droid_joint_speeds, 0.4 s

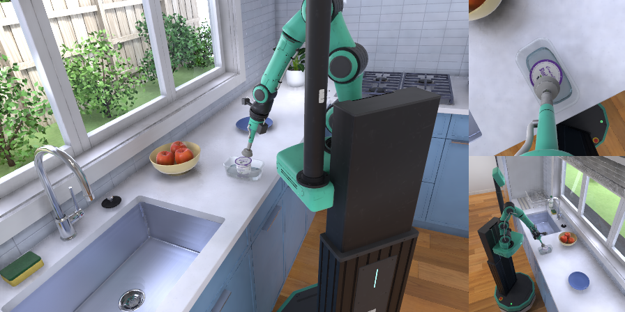R joints -38 4 11 135 2 10 -163, 349 229 1024, 26 21 -94, 33 -94 -12, 40. Torso joints 796. Camera -718 571 1632, 85 -23 -48, -31 -95 -9

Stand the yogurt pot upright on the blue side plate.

[-0.02, 0.36, 0.00, -0.35, -0.13, 0.23, 0.13, 0.00, 0.000]
